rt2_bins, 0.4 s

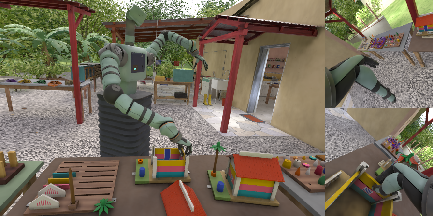R 516 -267 812, 1 11 -99, 88 46 6, 2, tips 12 30 104, 17 44 106, 4 46 105. L 435 354 1231, 0 0 -100, -100 0 0, 81, tips 13 10 103, 18 -89 104, 3 -90 105. Base. Camera 679 -1042 1280, -35 90 -27, 92 38 6

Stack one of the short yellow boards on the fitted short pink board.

0 128 128 128 128 128 128 234 127 120 130 128 135 130 128 133 129 128 128 128 128 128 128 0 128 128 128 128 128 128 128 128 128 128 128 128
